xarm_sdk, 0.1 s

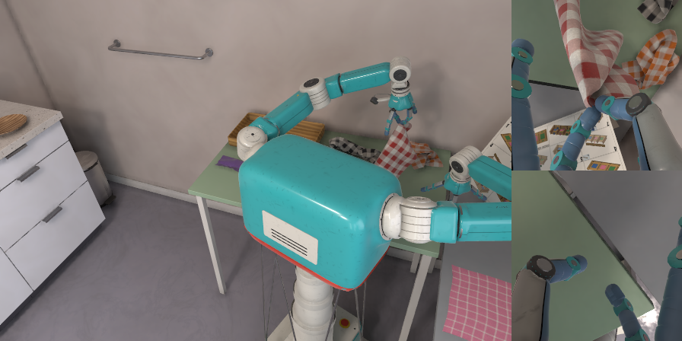R 428 -272 146, 32 10 -94, -88 -34 -34, 29, tips 0 -21 123, 93 0 111, 0 21 123, -93 0 111. L 519 -24 305, 15 -9 -98, 24 97 -6, 0, tips 0 8 121, 76 0 122, 0 -4 118, -75 0 122. Base. Camera -696 -468 1095, 55 55 -62, 65 -75 -9
right.set_servo_cartesian([427.5, -272.0, 145.8, -160.3, -1.4, -69.5])
right.set_gripper_position(198)
right.move_thumb(0.0, -21.5, 123.3)
right.move_index(93.3, 0.0, 111.2)
right.move_middle(0.0, 21.3, 122.9)
right.move_ring(-93.4, 0.0, 111.1)
left.set_servo_cartesian([519.0, -24.1, 304.7, -176.7, 9.6, 166.7])
left.set_gripper_position(0)
left.move_thumb(0.0, 7.6, 120.8)
left.move_index(75.9, 0.0, 121.8)
left.move_middle(0.0, -3.7, 118.2)
left.move_ring(-75.2, 0.0, 122.1)
base.move(0.0, 0.0, 0.0)

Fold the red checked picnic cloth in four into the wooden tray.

right.set_servo_cartesian([427.6, -272.0, 145.8, -160.3, -1.4, -69.5])
right.move_thumb(0.0, -21.9, 123.2)
right.move_index(95.8, 0.0, 108.6)
right.move_middle(0.0, 21.6, 123.3)
right.move_ring(-95.9, 0.0, 108.6)
left.set_servo_cartesian([519.0, -24.2, 304.9, -176.8, 9.6, 166.7])
left.move_thumb(0.0, -19.4, 97.6)
left.move_index(75.6, 0.0, 122.0)
left.move_middle(0.0, 28.0, 85.8)
left.move_ring(-74.9, 0.0, 122.3)
